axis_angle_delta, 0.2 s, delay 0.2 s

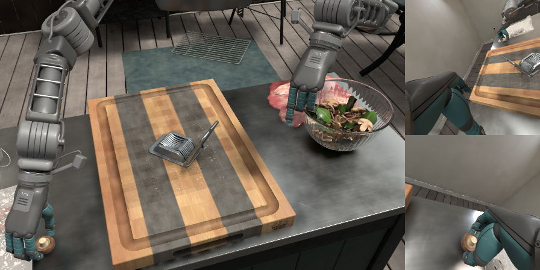R 775 -423 21, 0 0 -100, 93 -36 0, 36, tips 15 21 124, 21 72 126, 4 71 126, -12 72 122. L 611 140 202, 0 0 -100, -82 58 0, 66, tips 15 9 124, 16 -102 125, 6 -44 74, -10 -40 66. Base. Camera 1264 -145 723, -75 8 -66, 11 99 0

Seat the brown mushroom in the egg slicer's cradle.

right position: 0.0 0.0 0.0; gripper: 1.8; thumb: 0.1 0.7 -0.1; index: 0.0 -0.9 -0.1; middle: 0.0 -0.7 -0.1; ring: 0.0 -1.0 0.0
left position: 0.0 0.0 0.0; gripper: 6.6; thumb: 0.0 -0.1 0.0; index: 0.0 -0.1 0.0; middle: 0.0 0.0 0.0; ring: 0.0 0.0 0.0
